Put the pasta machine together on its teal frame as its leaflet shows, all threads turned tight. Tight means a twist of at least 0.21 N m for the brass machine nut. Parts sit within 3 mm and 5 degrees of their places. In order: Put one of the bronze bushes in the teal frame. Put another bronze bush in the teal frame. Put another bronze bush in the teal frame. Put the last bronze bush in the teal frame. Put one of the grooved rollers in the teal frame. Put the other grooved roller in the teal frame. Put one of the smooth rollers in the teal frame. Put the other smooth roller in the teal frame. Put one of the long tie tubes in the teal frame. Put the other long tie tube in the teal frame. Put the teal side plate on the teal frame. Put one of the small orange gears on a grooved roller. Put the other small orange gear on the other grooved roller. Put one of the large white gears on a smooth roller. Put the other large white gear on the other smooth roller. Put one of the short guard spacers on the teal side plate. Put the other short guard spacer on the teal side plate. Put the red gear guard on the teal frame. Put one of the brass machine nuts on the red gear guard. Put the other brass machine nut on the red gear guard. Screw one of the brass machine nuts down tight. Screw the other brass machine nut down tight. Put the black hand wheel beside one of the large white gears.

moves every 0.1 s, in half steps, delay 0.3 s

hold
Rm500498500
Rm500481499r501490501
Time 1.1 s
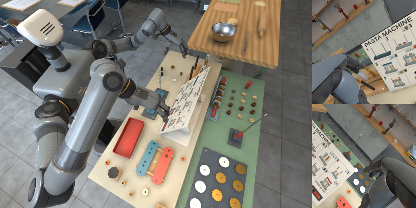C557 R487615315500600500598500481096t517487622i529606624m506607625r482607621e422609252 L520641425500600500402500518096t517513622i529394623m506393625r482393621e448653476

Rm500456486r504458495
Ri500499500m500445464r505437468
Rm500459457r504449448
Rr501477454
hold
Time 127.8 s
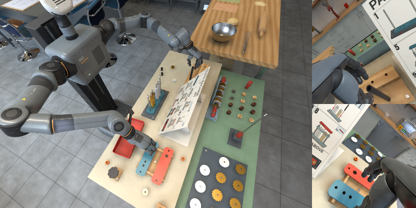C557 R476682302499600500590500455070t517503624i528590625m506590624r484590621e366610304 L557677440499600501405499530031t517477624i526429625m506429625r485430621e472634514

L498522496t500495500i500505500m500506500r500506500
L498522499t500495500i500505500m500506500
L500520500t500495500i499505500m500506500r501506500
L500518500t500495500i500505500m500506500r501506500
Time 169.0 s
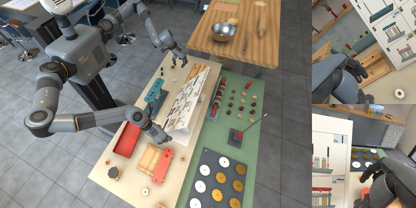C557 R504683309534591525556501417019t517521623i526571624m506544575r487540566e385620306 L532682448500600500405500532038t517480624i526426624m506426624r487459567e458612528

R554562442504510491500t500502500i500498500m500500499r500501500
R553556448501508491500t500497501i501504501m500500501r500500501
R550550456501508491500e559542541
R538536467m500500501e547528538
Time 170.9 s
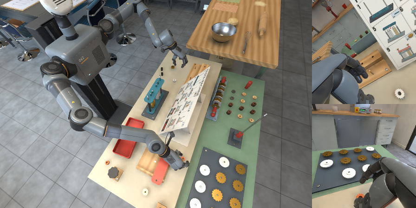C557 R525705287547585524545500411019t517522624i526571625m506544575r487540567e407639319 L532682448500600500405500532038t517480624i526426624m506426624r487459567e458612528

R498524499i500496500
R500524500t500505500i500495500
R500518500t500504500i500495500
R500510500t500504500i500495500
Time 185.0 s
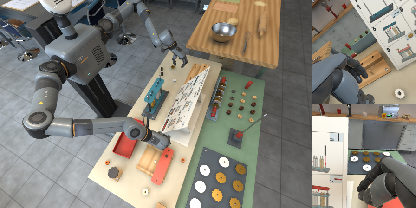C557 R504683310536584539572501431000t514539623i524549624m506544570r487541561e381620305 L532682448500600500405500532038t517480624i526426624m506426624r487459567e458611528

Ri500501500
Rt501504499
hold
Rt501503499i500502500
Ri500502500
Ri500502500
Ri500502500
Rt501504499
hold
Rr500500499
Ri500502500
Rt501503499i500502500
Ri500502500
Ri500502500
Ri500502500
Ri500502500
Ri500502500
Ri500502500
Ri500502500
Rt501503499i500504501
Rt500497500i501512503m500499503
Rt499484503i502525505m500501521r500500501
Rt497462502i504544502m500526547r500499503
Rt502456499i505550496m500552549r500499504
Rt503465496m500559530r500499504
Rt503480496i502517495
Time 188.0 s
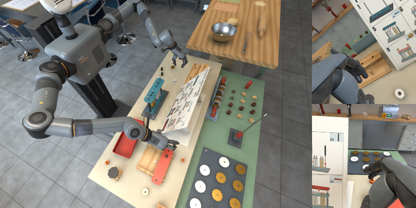C557 R504683310536584539572501431096t516487622i529604624m506604625r487540566e381620305 L532682448500600500405500532038t517480624i526426624m506426624r487459567e458611528

R499500497500496500500t501508502i499494500m500490500
R500502496500494500500t500514502i499491500m500488500
R502502494500492500500t500514501i499491499m500488500
R501504491500490500500i499490500m500488500
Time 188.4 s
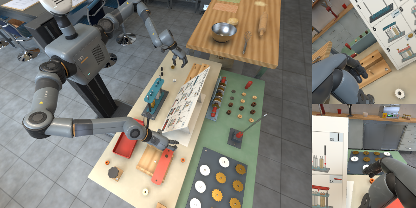C557 R504683310536584540573501432096t516489622i528600625m506603625r487540567e381620305 L532682448500600500405500532038t517480624i526426624m506426624r487459567e458611528

R501506491500490500500i499489500m500488500
R502506489500488500500t500504499i499488500m500488500
R501506487500486500500t500509500i499489500m500488500
R502508482500484500500t500512500i499489500m500489500
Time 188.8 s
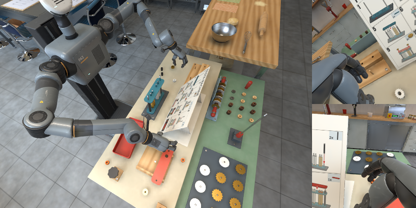C557 R505684309533584542578501437067t517503624i527587625m506587625r487540567e383618305 L532682448500600500405500532038t517480624i526426624m506426624r487459567e458611528

R502510482500484500500t500510500i500495500m500495500e517492506
R504508483497484501500t500510500i500496500m500496500e516504505
R504508483497484501500t500501500i500497500e514514504
R503510485500484500500t500504499i500495499m500495499r500501498e517520504
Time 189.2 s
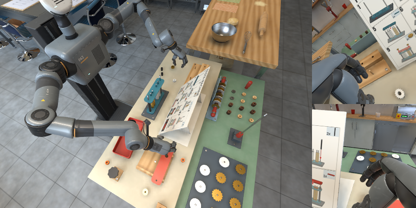C557 R505686305528584546585501447043t517514624i526574625m506574625r487540567e386617306 L532682448500600500405500532038t517480624i526426624m506426624r487459567e458611528

R503508488500486500500t500503500i500500499m500499500r500501500e515524503
R500510488500488500500t500504500i500500499m500499500e511526502
R502506489500488500500t501506499i500499500m500499499r500500499
R502504489500490500500t500501500i500501501m500502500r500499501
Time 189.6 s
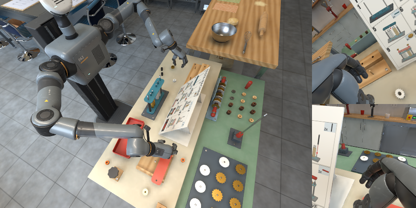C557 R506688302523584549590501457034t517519623i526570624m506570624r487541565e389621307 L532682448500600500405500532038t517480624i526426624m506426624r487459567e458611528

R500504493500492500500
R499504494500494500500m500502501
R500502496500496500500
hold
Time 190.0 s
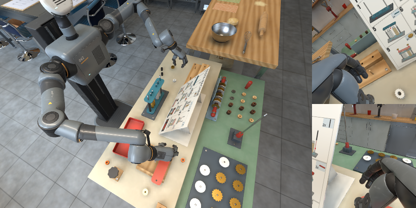C557 R506689300519584550593500464033t517522623i526571625m506572624r487540567e391626308 L532682448500600500405500532038t517480624i526426624m506426624r487459567e458611528

R500500500
hold
hold
hold
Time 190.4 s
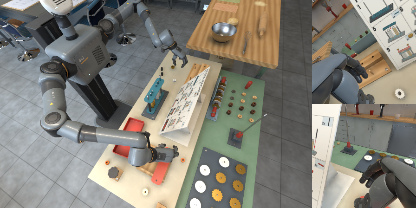C557 R506690299518584551594500465034t517521624i526572625m506572625r487540567e392627308 L532682448500600500405500532038t517480624i526426624m506426624r487459567e458611528

hold
hold
R498498499
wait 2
R500500500
hold
B504500501
B516500502
B531500504
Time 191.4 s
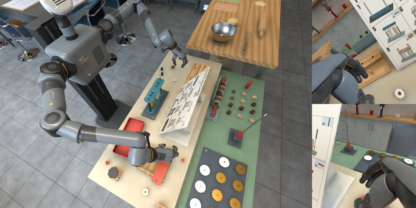C557 R506689299518584551594500465034t517521624i526572625m506572625r487540567e392627308 L532682448500600500405500532038t517480624i526426624m506426624r487459567e458611528

B540500506
B538500506
B527500505
B512500502
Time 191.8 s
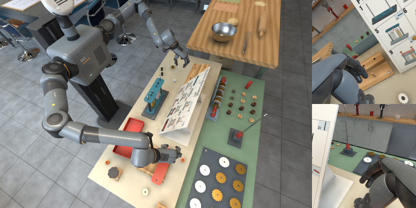C557 R514688296518584551594500466034t517521624i526572625m506572625r487540567e403626303 L539681445500600500405500532038t517480624i526426624m506426624r487459567e467611524

hold
hold
hold
hold
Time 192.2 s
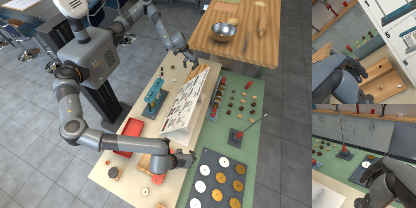C557 R527691293516584551595501467034t517521624i526572625m506572625r487540567e410626300 L551683442499600501405499530038t517480624i526426624m506426624r487459567e472611522

hold
hold
hold
hold
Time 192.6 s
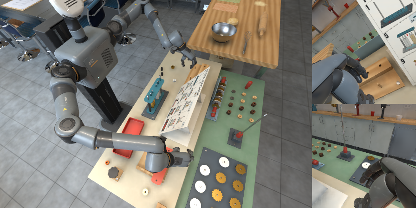C557 R525689294517584551594500467034t517521624i526572625m506572625r487540567e411627301 L548682443500600500405500531038t517480624i526426624m506426624r487459567e473612522

hold
R505510496494498501500
R504518493488494504500
R502518494481490507500
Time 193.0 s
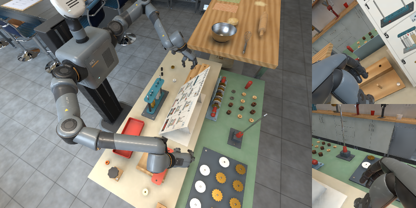C557 R525689294518584551594500467034t517521624i526572625m506572625r487540567e411627301 L548682443500600500405500531038t517480624i526426624m506426624r487459567e473611522

R500516496476486508500
R502518497471484508500
R504520493468484505500
R504524493468484505500
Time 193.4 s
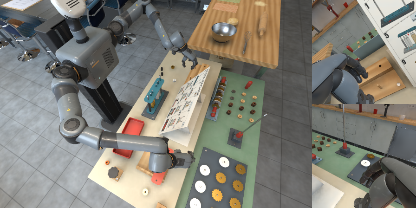C557 R525693292511590542596501473034t517521624i526572625m506572625r487540567e414627302 L548682443500600500405500531038t517480624i526426624m506426624r487459567e473611522

R504528493468484505500
R504530493469486504500
R503530492472488503500
R501524491479490503500e512498508
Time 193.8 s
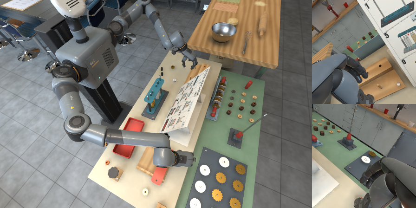C557 R526698290503598521599501485034t517521624i526572625m506572625r487540567e418626304 L549682443500600500405500531038t517480624i526426624m506426624r487459567e473611522

R502518494486492500500
hold
hold
hold
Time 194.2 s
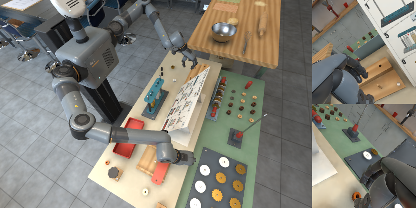C557 R526704288499600503600501493034t517521624i526572625m506572625r487540567e420627306 L549682443500600500405500531038t517480624i526426624m506426624r487459567e473611522

R500510500
R499518502t500503500i500496500m500497500
R499522502t500506500i499494500m500495500
R497522501497500501500i499494500m500495500
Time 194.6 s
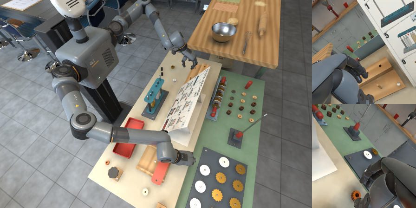C557 R526705287500600501600500494034t517521624i526572625m506572625r487540567e420627306 L548682443500600500405500531038t517480624i526426624m506426624r487459567e473611522

R498522499t500505500i499494500m500495500
R500518500500500500500t500504500i499494500m500495500
Rt500504500i499494500m500495500
R500504500t500504500i499494500m500495500
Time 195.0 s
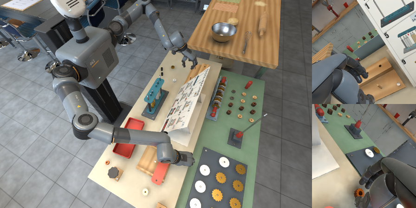C557 R526710288499600500600501494023t517527624i525566625m506567625r487540567e421630306 L549682443500600500405500531038t517480624i526426624m506426624r487459567e473611522

Rt500502500m500494500
Rt500500499i500498499m500494500
Rt500505499i500496499m500499499
Rt501510497i500495498m500499498r500501498
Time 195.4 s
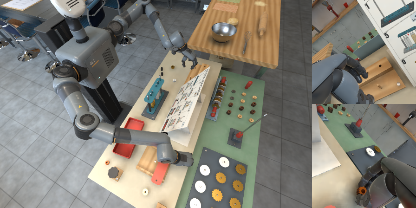C557 R526711288500600500600500494015t517530624i525561626m506561625r487540567e421631307 L548682443500600500405500531038t517480624i526426624m506426624r487459567e473611522

Rt501513497i499494498m500498498r500500497
Rm500496498r500500497
Rt501510498r500500497
Rr500500497
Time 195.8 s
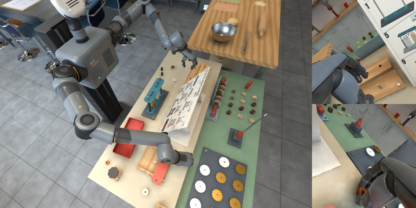C557 R526711288500600500600500494013t516530623i525559625m506560625r487540566e421631307 L548682443500600500405500531038t517480624i526426624m506426624r487459567e473611522

R497502501r500500497
R497496501
R497490501r500500497
R497482501
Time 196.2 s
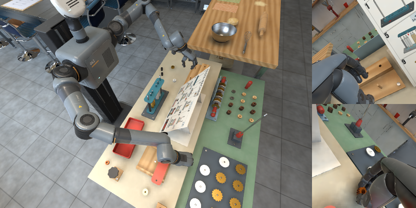C557 R526711288500600500600500494013t516531624i525559625m506560624r487540562e421630307 L548682443500600500405500531038t517480624i526426624m506426624r487459567e473611522

R493478503
R483472511500502500500t502510497r500501498
R473468520e466458478
R456458531500502500500
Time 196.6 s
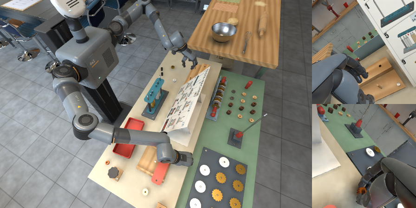C557 R525709288500600500600500494013t516531624i525559625m506560624r487540559e420628305 L549682443500600500405500531038t517480624i526426624m506426624r487459567e473611522

R442448541500504500500r500501499
R433444547502506501500
R431444551502506501500
R432444554502508501500
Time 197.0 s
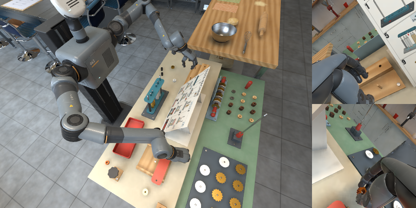C557 R518701293500600500600500493012t517531623i525559625m506560624r487541557e409618300 L549682443500600500405499531038t517480624i526426624m506426624r487459567e473611522

R437444557502510501500
R445446567500510500500
R455452576500510500500
R477460587501508503500e495478504
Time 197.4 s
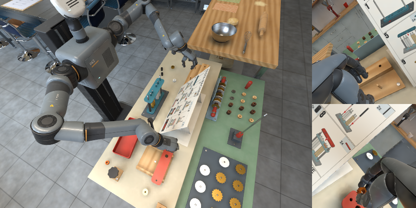C557 R503688305500600500599500487012t517531623i525559625m506560624r487542557e392611296 L548682443500600500405500531038t517480624i526426624m506426624r487459567e473611522

R500470595501506503500
R516480594
R521486585
R518490564
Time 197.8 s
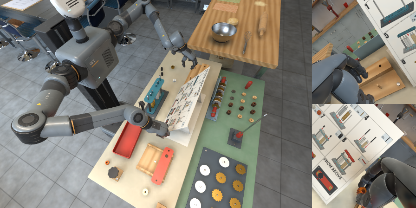C557 R495678322500600500598500480012t517531623i525559625m506560624r487542557e390607297 L548682443500600500405500531038t517480624i526426624m506426624r487459567e473612522

R512492544
R506496520
R501500506
hold
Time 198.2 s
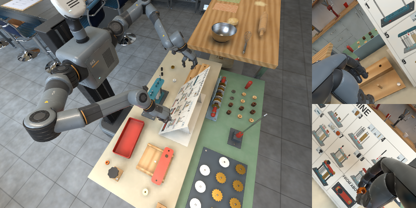C557 R499675339499600500598501479012t517531623i525559625m506560624r487542557e399607298 L549682443500600500405500531038t517480624i526426624m506426624r487459567e473612522

hold
B499500500
B491500500
B475500500
B461500500
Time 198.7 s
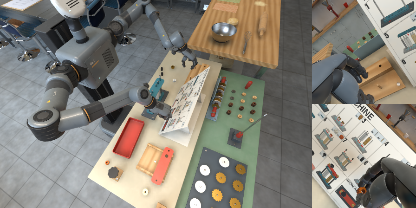C557 R500675340499600500598501479012t517531623i525559625m506560624r487542557e400607298 L548682443500600500405500531038t517480624i526426624m506426624r487459567e473612522

B454500501
B455500501
B463500501
B479500500
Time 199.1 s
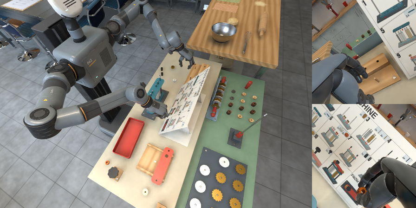C557 R489676345499600500598501479012t517531623i525559625m506560624r487542557e387607305 L538683448499600500405499531038t517480624i526426624m506426624r487459567e459612528

hold
hold
hold
hold
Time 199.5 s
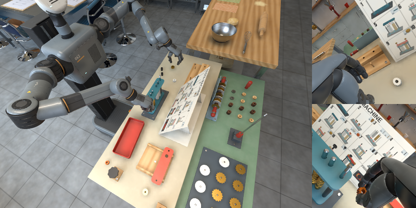C557 R476674352500600500598500479012t517531623i525559625m506560624r487542557e377607309 L524681455500600500405500530038t517480624i526426624m506426624r487459567e449611533

hold
R501484506
R511468509
R514450519
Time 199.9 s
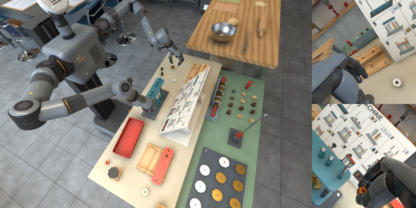C557 R477675351499600500598501479012t517531623i525559625m506560624r487542557e377607309 L526682454500600500405500530038t517480624i526426624m506426624r487459567e450612533

R515434529
R515430539
R518438550500502500500
R514460559500504500500e540476523
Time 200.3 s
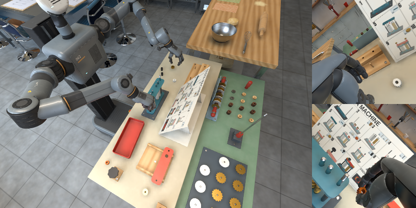C557 R479667354499600500598501479012t517531623i525559625m506560624r487542557e380604311 L526682454500600500405500530038t517480624i526426624m506426624r487459567e450612533

R510484566500506500500e545480527
R501512560500510500500e542498520
R493528548501512498500e535510516
R491532528501510498500
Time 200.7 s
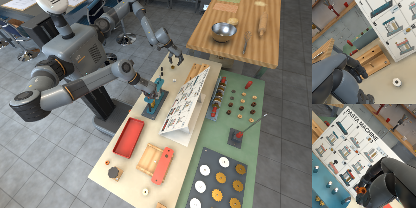C557 R482656366499600500597501478012t517531623i525559625m506560624r487542557e388599316 L526682454500600500405500530038t517480624i526426624m506426624r487459567e450612533

R497526512500506500500
R500516504
hold
hold
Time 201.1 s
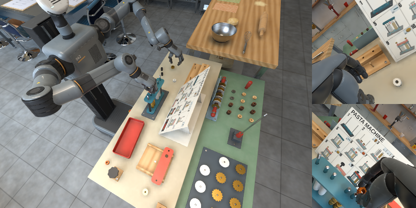C557 R482661375500600501595500470012t517531623i525559625m506560624r487542557e394601318 L526682454500600500405500530038t517480624i526426624m506426624r487459567e450612533

hold
R501502498
R502506497
R502510497
R501510498
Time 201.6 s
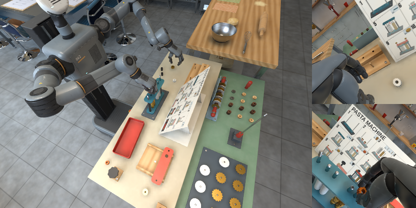C557 R482663375500600501595500470012t517531623i525559625m506560624r487542557e394601318 L526682454500600500405500530038t517480624i526426624m506426624r487459567e450612533

R500508500
R500506500
hold
hold
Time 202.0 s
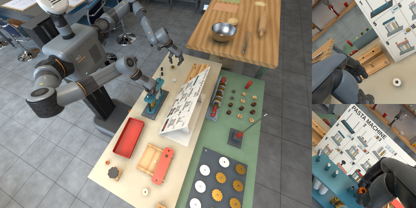C557 R482664375500600501595501470012t517531623i525559625m506560624r487542557e394603318 L526682454500600500405500530038t517480624i526426624m506426624r487459567e450612533

hold
R499512502
R499524502t500507499i500495499m500497499r500501500
R498526499t500502500i500498500m500499500r500501500
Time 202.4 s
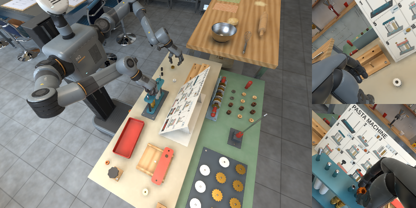C557 R482665375500600501595501470012t517531623i525559625m506560624r487542557e395603318 L526682454500600500405500530038t517480624i526426624m506426624r487459567e450612533

R499520497t500499500i500501500m500501500r500499500
R500510500m500501500r500499500
Rt500499500i500502500m500502500
Rt500498500i500503500m500503500
